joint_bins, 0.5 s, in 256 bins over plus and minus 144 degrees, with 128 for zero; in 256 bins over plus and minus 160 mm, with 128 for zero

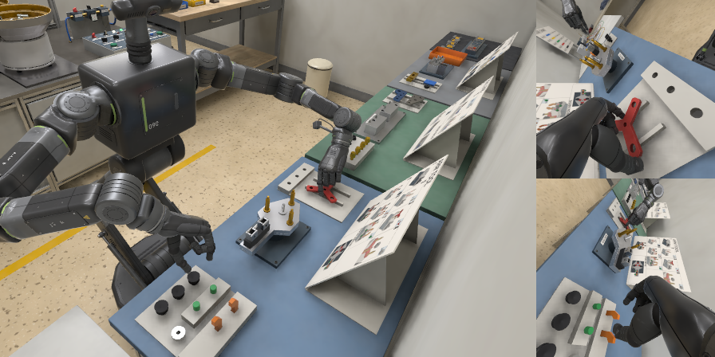R joints 65 68 -49 110 91 -63 -46, 490 -275 997, 41 -11 -91, 26 96 0, 22, tips 15 21 124, 15 73 125, 6 44 74, -10 41 66, -21 39 60. L joints 66 53 -60 79 104 -71 -77, 535 275 878, 21 0 -98, 0 100 0, 52, tips 15 -1 125, 15 -93 126, 6 -44 74, -10 -40 66, -22 -39 59. Torso joints 270. Base. Camera 847 -593 1613, -42 66 -63, 81 58 7

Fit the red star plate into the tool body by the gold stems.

128 128 128 128 128 128 128 60 128 128 128 128 128 128 128 128 128 128 128 128 128 128 128 128 128 128 128 128 128 128 88 129 120 128 129 137 128 128 128 126 128 128 126 128 128 126 128 128 128 128
